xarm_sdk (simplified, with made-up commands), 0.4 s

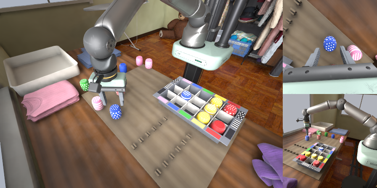R 715 71 99, 0 0 -100, 71 -71 0, 55. Camera 862 387 450, -49 -53 -69, -73 69 -1
arm.set_servo_cartesian([715.1, 70.5, 98.9, 180.0, 0.3, 44.8])
arm.set_gripper_position(425)

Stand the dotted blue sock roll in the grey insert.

arm.set_servo_cartesian([715.0, 70.5, 94.5, 179.7, 0.2, 44.8])
